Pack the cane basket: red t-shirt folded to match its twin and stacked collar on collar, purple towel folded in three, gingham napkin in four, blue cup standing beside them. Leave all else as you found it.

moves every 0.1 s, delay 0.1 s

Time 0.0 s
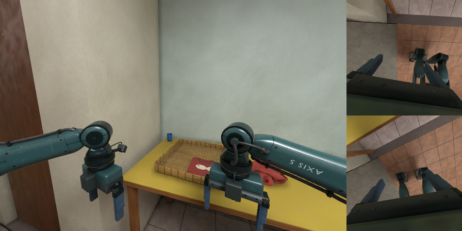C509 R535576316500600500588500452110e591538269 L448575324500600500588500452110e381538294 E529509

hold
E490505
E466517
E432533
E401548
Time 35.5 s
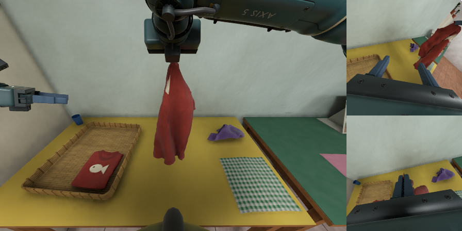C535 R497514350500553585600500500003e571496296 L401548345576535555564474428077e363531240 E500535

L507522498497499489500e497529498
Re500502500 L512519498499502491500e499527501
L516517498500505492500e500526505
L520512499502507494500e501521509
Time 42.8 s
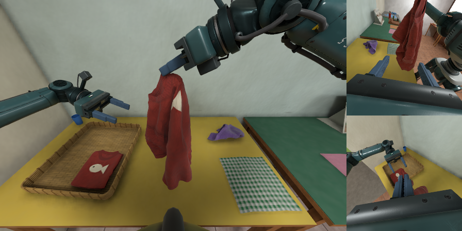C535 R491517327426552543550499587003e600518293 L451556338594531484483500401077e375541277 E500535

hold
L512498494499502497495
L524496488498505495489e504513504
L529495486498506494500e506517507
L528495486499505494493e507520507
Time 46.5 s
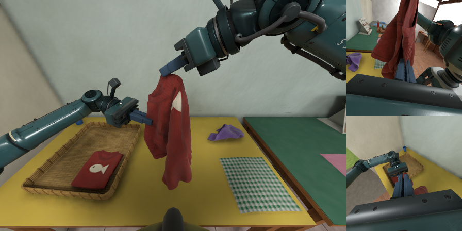C535 R491518327426552543550500587003e600519293 L480555326594518471470500405003e384560284 E500535

hold
R501500500 L500499500500499501500
R506502500 L501494502501498506500
R512504501500501500500 L502489504502496512500
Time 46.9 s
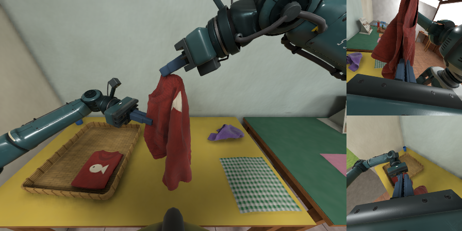C535 R491518327426552543550499587003e600519293 L480555326594519472471499404003e384560284 E500535

R515505502500502500500 L503486504502495515500
R515505502 L502486504502495516500
R515505501499501500500 L501486504503495515500
R515505501499501500500 L502486504503495515500
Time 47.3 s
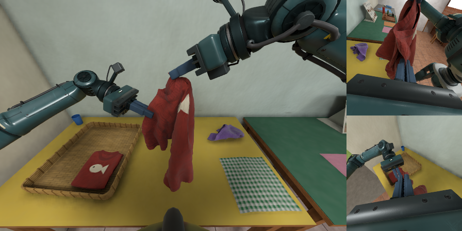C535 R498520327427552544552500586003e605521291 L481549328589540479478497402003e384551287 E500535

R515505502500502499500 L502486504502495515500
R515505502 L501486504502495515500
R514505502500501500500 L500486505503495515500e509470508
R514505502 L500485505503496516500
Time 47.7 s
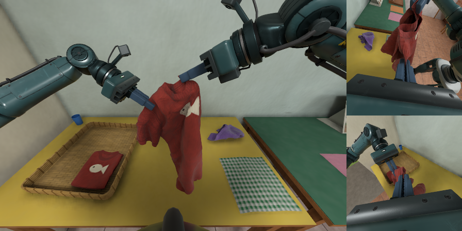C535 R504522328429553546554500584003e609524287 L481543330580559487486496401003e386540290 E500535

R515505501500501500500 L501485504502496515500
R515505501500502500500 L501485504502495515500
R515505502e510503488 L500485504503495515500
R514505502500501500500 L500484504503495515500
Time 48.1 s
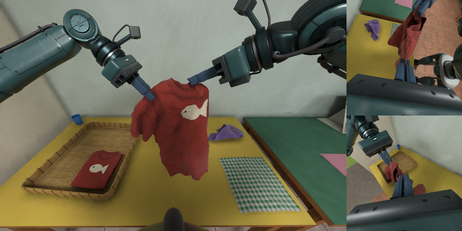C535 R510524329429553547556500583003e614527283 L481536332565576493493497400003e392528294 E500535

R515505502499501500500 L500484505503495515500
R514505501499502499500 L500485504502495514500
R509503501 L499491503502497509500
L499497501501499504500
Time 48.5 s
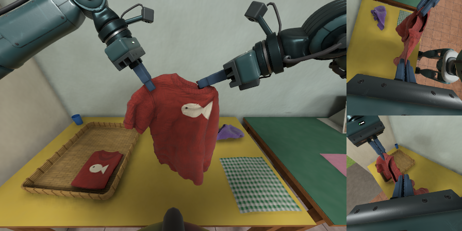C535 R516527329431553549558500582003e618529278 L481529333547588500501500400003e400515296 E500535

hold
hold
hold
hold
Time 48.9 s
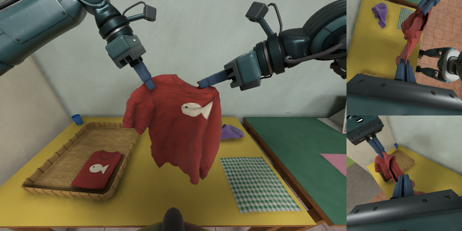C535 R516527329431554549558500582003e618529278 L481529333546589500501500400003e401515296 E500535

hold
hold
hold
hold
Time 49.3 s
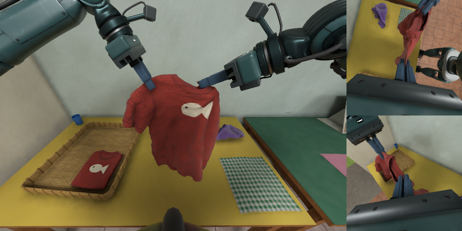C535 R516527329431554549558500582003e618529278 L481529333546589500501500400003e401515296 E500535

hold
hold
hold
hold
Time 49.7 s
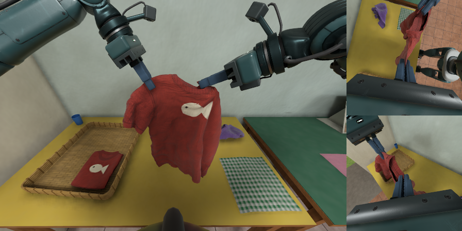C535 R516527329431554549558500582003e618529278 L481529333547589500501500400003e401515296 E500535

hold
hold
hold
hold
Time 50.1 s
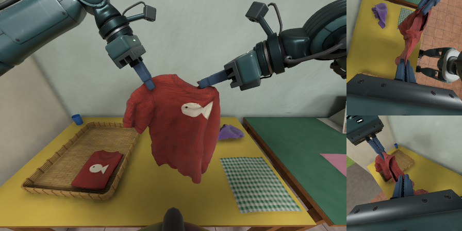C535 R516527329431554549558500582003e618529278 L481529333547589500501500400003e401515296 E500535

hold
hold
R495511501501500502500
R490522502502499503500
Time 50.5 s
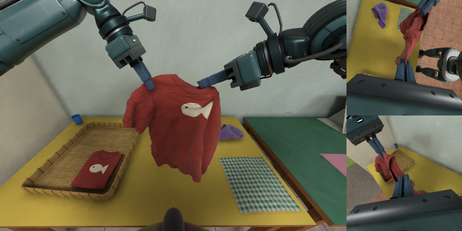C535 R516528330430553549558500582003e618529278 L481529333547589500501500400003e401515297 E500535

R488527502502499503500
R489526502502500502500
R488526502502500502500
R489525502502500503540
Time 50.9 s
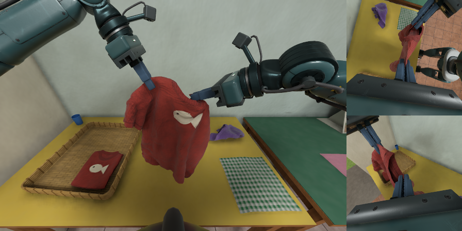C535 R511539331428548550557500582003e618535279 L481529333546589500501500400003e401515296 E500535

R493516501501500502540
R498506500500500501539
hold
hold
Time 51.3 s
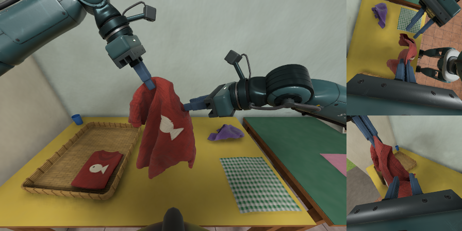C535 R509544331427546551557500582037e618537279 L481529333546589500501500400003e401515296 E500535

R500499500
hold
hold
R502501500500500500504
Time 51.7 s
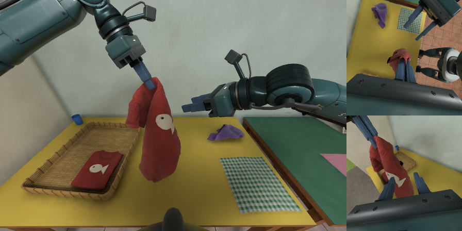C535 R509543331427546551557500582049e618537279 L481529333546589500501500400003e401515296 E500535

R516503499500501500500
R531505497500502500505
R538505496500503500500
R538505496500503500504
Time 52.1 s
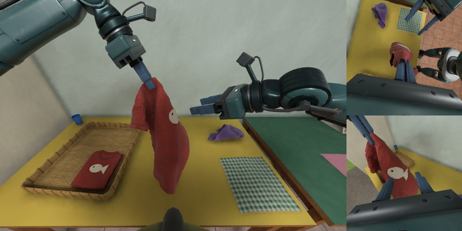C535 R519545330429546553560500580058e624539269 L481529333547589500501500400003e400515297 E500535

R538506496500503500500
R536506496500503500500
R522503498
R507501500e502504494 Le500500500
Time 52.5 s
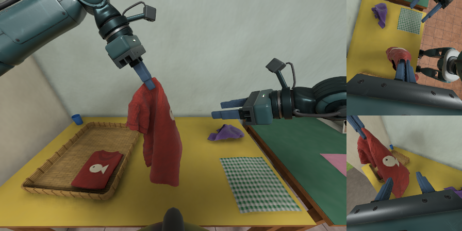C535 R533547328431546555562500578062e629539254 L481529333546589500501500400003e400515297 E500535

R500501501e499508503 Le500500500
Re498509503
Re498511504
Re498511504
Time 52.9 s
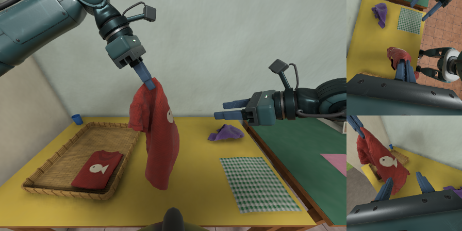C535 R533547328431546555562500578062e629543255 L481529333546589500501500400003e401515297 E500535

Re498511504
Re498512504
Re497514505
R501500500500500499504e496518507
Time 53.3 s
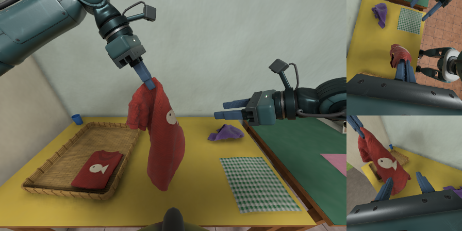C535 R533547328431546555562500578062e628548257 L481529333546589500501500400003e401515297 E500535

R507501499500501499500e496526502
R516502498500504501500e495532494
R517502498500504501500e497525491
hold
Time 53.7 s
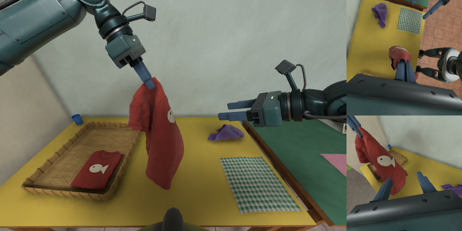C535 R538548328433546558565501576066e627559255 L481529333546589500501500400003e401515297 E500535

R501500501500501500500
hold
R500500500
hold
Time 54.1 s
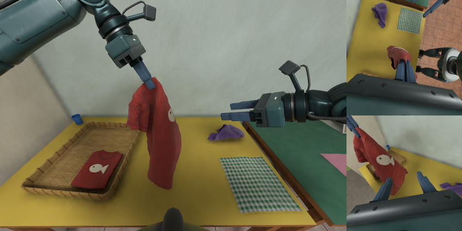C535 R539548328433546558566501575066e627560255 L481529333546589500501500400003e401515296 E500535

hold
hold
hold
hold
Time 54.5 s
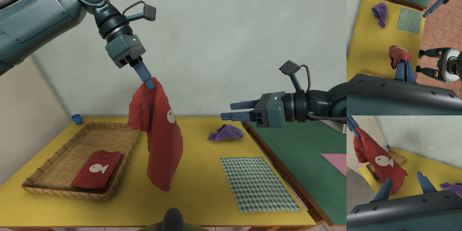C535 R539548328433546558566501575066e627560255 L481529333546589500501500400003e401515296 E500535

hold
hold
hold
hold
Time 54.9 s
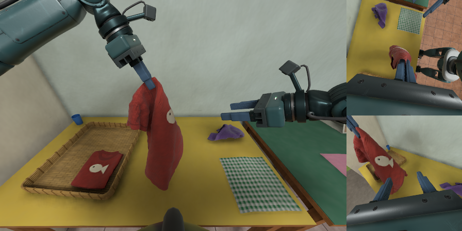C535 R539548328433546558566501575066e627560255 L481529333546589500501500400003e401515296 E500535

hold
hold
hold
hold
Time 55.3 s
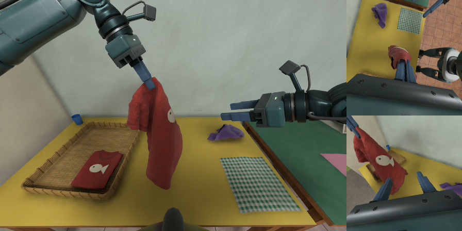C535 R539548328433546558566501575066e627560255 L481529333546589500501500400003e401515296 E500535

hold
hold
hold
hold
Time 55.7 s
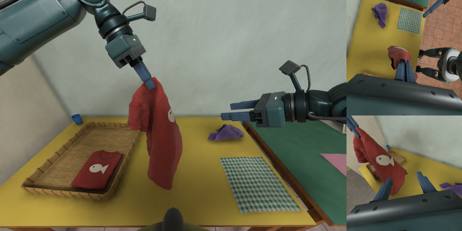C535 R539548328433546558566501575066e627560255 L481529333546589500501500400003e401515296 E500535

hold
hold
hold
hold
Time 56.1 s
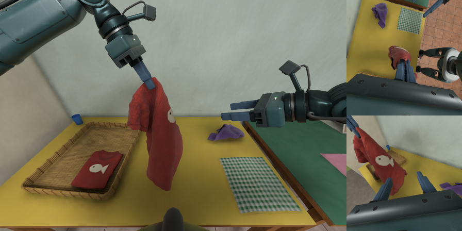C535 R539548328433546558566501575066e627560255 L481529333546589500501500400003e401515296 E500535

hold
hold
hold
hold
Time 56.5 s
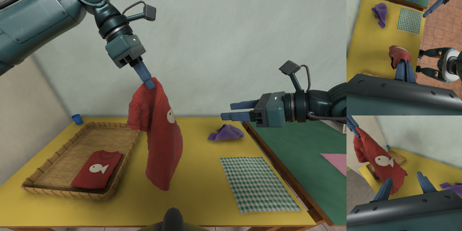C535 R539548328433546558566501575066e627560255 L481529333546589500501500400003e401515296 E500535

R500500499
R498499498499499502500
R496499497497499504500
R494498496495499506500e499500501
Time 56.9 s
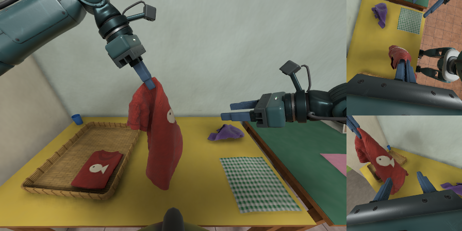C535 R538548327431546557565504576066e626560255 L481529333546589500501500400003e401515297 E500535

R491497495494498507500e500499502
R489496494492497510500e500499501
R488494492490497512500e500500501
R488493491488497514500e500500500
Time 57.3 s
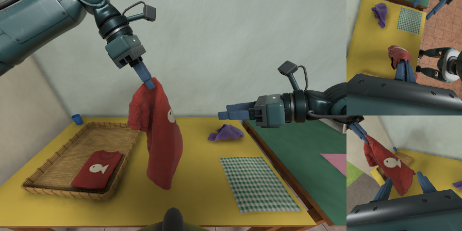C535 R534546325424542549561522576066e626560256 L481529333546589500501500400003e401515296 E500535

R487491490487497515500e500500501
R486488490485497517500e500500501
R486484490483496519500e500500502
R487482490481496521500e500500501
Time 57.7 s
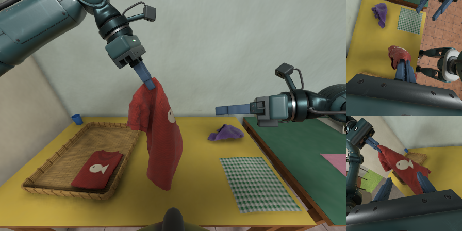C535 R528541320412531537548552570066e626560257 L481529333546589500501500400003e401515296 E500535

R489479492479497522500e500500502
R490477494476497524500e499500503
R493474497474497525500e499500503
R497473500473498525500e499501501
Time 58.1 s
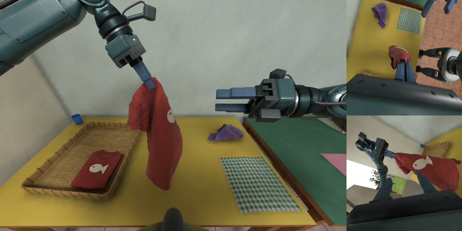C535 R524532318405512527525582551066e626559257 L481529333546589500501500400003e401515296 E500535

R500472504471498526500e499500502
R503471509468498527500e500500502
R507472515466498527500e499498504
R510474519465499528500e499499503
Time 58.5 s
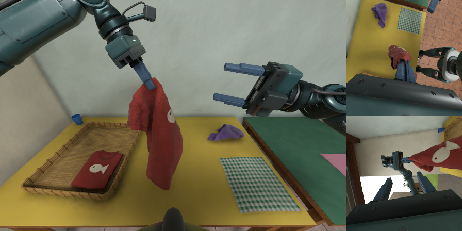C535 R525519321405483526483599503066e626559259 L481529333546589500501500400003e401515296 E500535

R514479524463499528500e499500502
R517483529461499528500e499501502
R519489534460499528500e499499503
R520497537459500528500e499499503
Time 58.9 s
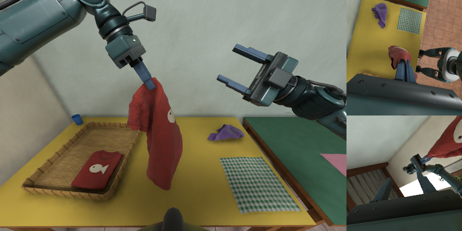C535 R531512332414466538451576457066e625559259 L481529333546589500501500400003e401515297 E500535

R521505539458500528500e499499503
R521513540457500528500e499499503
R519520539456499527500
R517527536456499527500
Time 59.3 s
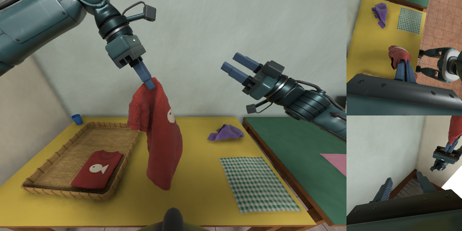C535 R540516348429465561432513428066e625558260 L481529333546589500501500400003e401515296 E500535

R516534532456500526500
R513541528456500525500e499499503
R510543522456500525500e499500503
R505546515456499524500e499500503
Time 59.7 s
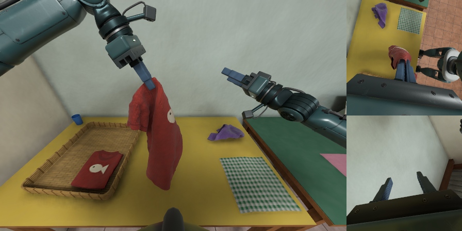C535 R546533363439489579444435448066e625557262 L481529333546589500501500400003e401515296 E500535

R502547508457499523500
R499547502458499522500
R496544496459499521500
R493541491460499520500e499497503
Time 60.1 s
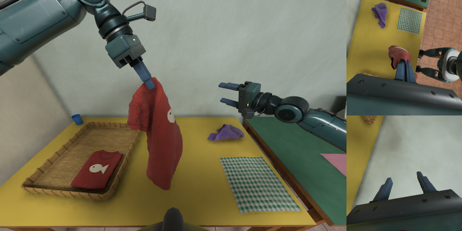C535 R546553364437518575473404501066e624557263 L481529333546589500501500400003e401515296 E500535

R491536486461498519500e500497502
R490531482462498518500e500497502
R489526480464498517500e500498502
R488521478466497516500e500497502
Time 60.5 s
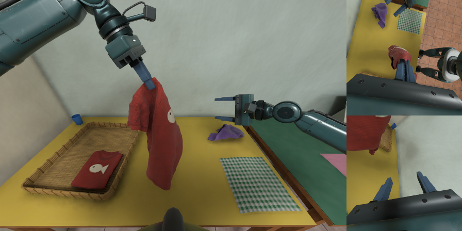C535 R542566358429536560496412548066e624556264 L481529333546589500501500400003e401515296 E500535

R488517477468497515500e499498503
R489511477471497514500e499499502
R490507477473497513500e499500502
R490504478475496512500e499500502
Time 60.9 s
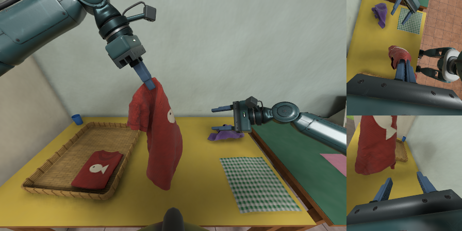C535 R537573347417542536510448585066e624556265 L481529333546589500501500400003e401515296 E500535

R491501480477496511500e499498503
R493498482479497510500
R495497484482497508500
R495496486484497507500
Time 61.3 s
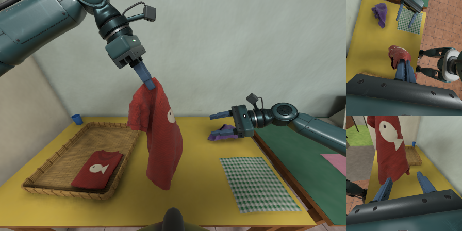C535 R534572339409538519512478597066e624555265 L481529333546589500501500400003e401515296 E500535

R496496489487497507500e499500502
R497496491489498506500e500498501
R498496493491498504500e500498501
R498497495494498503500e500499501
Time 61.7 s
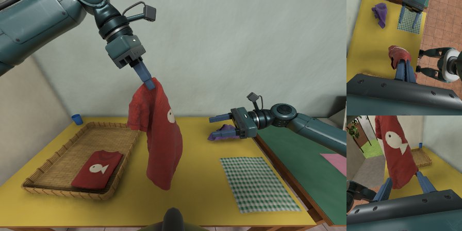C535 R532571335406533510509496599066e624555266 L481529333546589500501500400003e401515296 E500535

R499498497496499502500
hold
R500500499
hold
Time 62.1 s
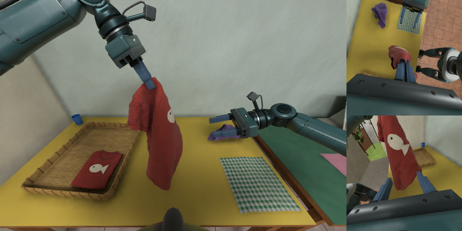C535 R532570334405531508509500600066e624555266 L481529333546589500501500400003e401515296 E500535

R500500500
hold
L500500500502503500500
L500500500504508501500
L500501500506511502500
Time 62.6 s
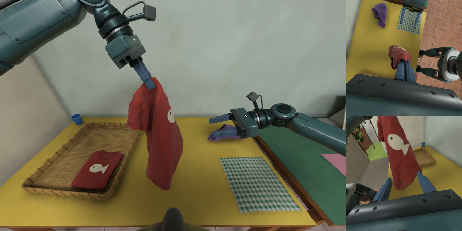C535 R532570334405531508509500600066e624555266 L481529333546589501499501400003e401515297 E500535

L500501500507512502500e501498500
L500501500507512502500
L500500500507512502500
L500500501507512502500
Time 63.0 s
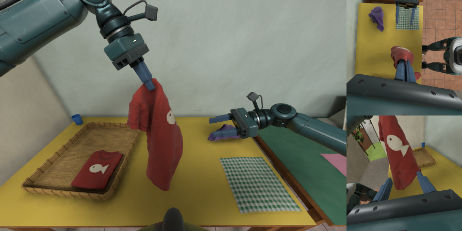C535 R532570334405531508509500600066e624555266 L481530333544590501480511403003e402515297 E500535

L500500501507512502500
L500501500507512502500
L500501500507512502500
L500500500507511502500
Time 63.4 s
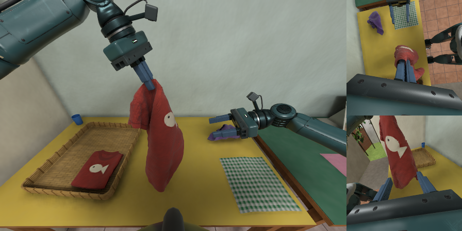C535 R532570334405531508509500600066e624555266 L481530334541591503464519409003e402515298 E500535

L500500501507511502500
L500500501507512503500
L500501500507512503500
L500500500507512502500e500498499
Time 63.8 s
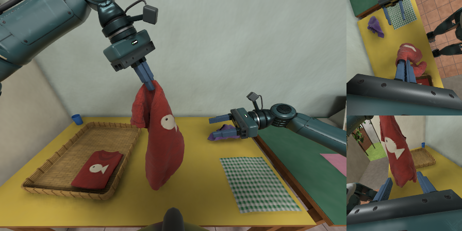C535 R532570334405531508509500600066e624555266 L481530334538592506446527420003e404516298 E500535

L500500500507512502500
L500500500507512502500
L501501501507512502500
L500501501507512502500
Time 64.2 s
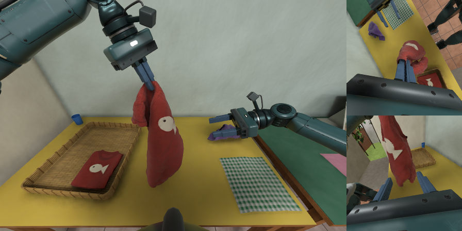C535 R532570334405531508509500600066e624555266 L481530334537593509433533434003e404515298 E500535

L500500501507512502500
L500499500507512502500
L501500500507511502500
L501501500507511502500
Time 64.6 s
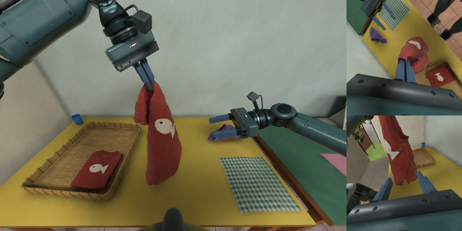C535 R532570334405531508509500600066e624555266 L481530334536593512421537451003e404516299 E500535

L500500501507512502500
L500500501507512502500e498499499
L500500501507512502500
L500500500507512502500
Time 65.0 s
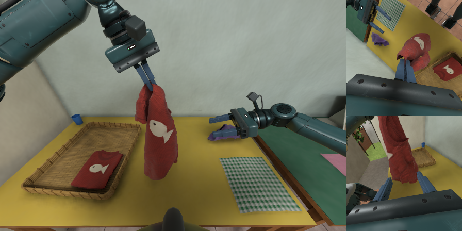C535 R532570334405531508509500600066e624555266 L482531334535592516413538469003e403516299 E500535

L500500500507512502500
L500500501507512502500
L501500501507512502500
L501500500505509502500
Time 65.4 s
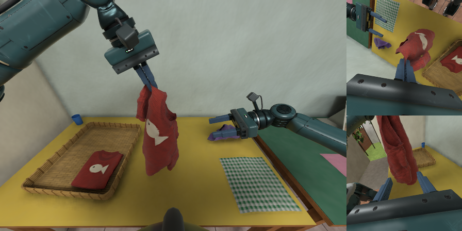C535 R532570334405531508509500600066e624555266 L482531335535592519408538486003e403517299 E500535

hold
hold
hold
hold
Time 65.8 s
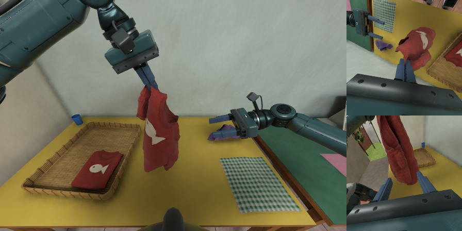C535 R532570334405531508509500600066e624555266 L482531335535592520407536495003e403518299 E500535

hold
hold
hold
hold
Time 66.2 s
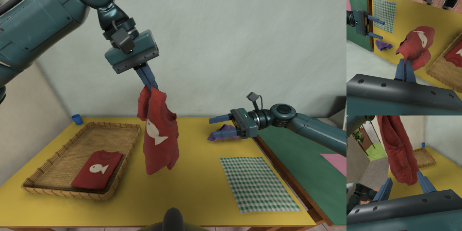C535 R532570334405531508509500600066e624555266 L482531335535592520407536495003e403518299 E500535

hold
hold
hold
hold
